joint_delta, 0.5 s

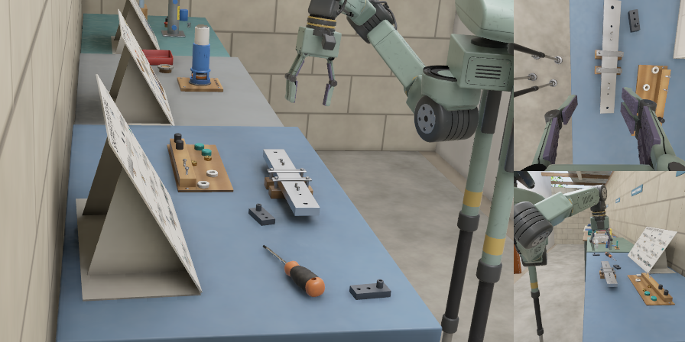R joints 62 113 -52 121 -51 97 -33, 543 81 195, 8 15 -99, 96 26 11, 72. Torso joints 582. Base. Camera 572 1896 681, 4 -94 -35, -100 -6 7

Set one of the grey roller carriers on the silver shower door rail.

R298463468572402403578472
